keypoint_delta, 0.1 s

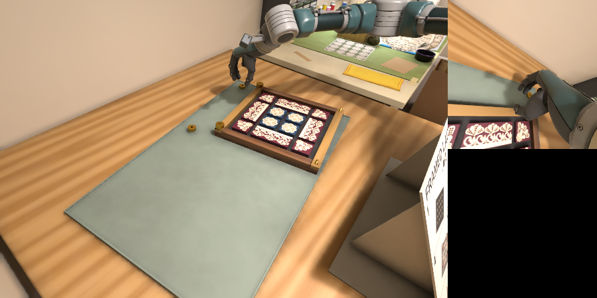R 70 421 809, -2 100 3, -63 -3 78, 33, tips 15 23 124, 24 70 125, 6 71 125, -10 40 66, -22 39 60. Base. Camera 522, 2 66 75, 100 -3 0

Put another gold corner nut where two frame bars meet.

R459500457506500502486499494t500500501i500500500m500500500l500500500 B500500500
